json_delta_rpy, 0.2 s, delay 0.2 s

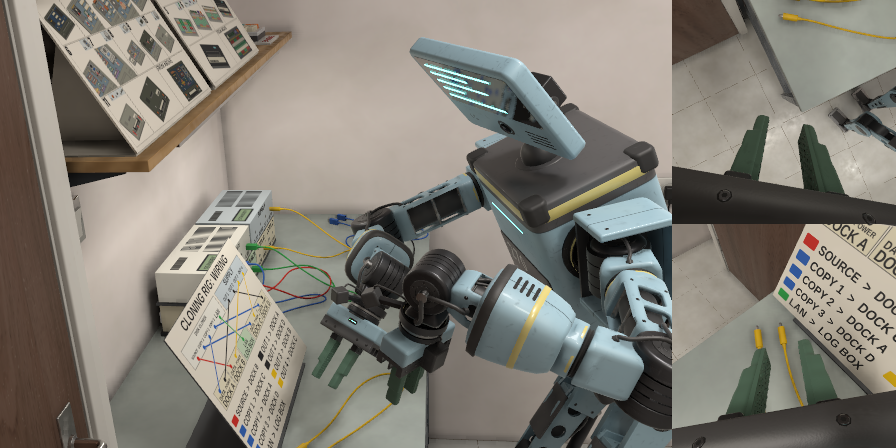R 540 165 128, 61 34 -71, 65 -73 21, 28. L 450 373 224, 18 -23 -96, -80 -59 0, 29. Base. Camera 668 1359 900, -12 -92 -37, -99 15 -5

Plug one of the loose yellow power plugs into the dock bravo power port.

{"right": {"position": {"x": 6.1, "y": 4.4, "z": -27.4}}}
